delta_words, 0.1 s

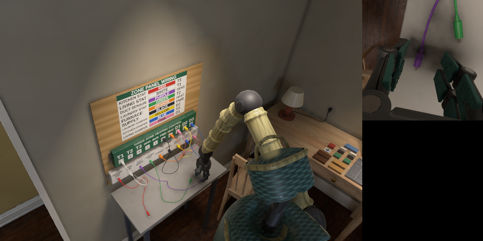R 195 1276 1019, 0 100 2, -66 -2 75, 50. Camera 1332, 3 63 78, 100 -5 0

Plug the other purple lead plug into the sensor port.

R down 1 tipaway 0 close 30
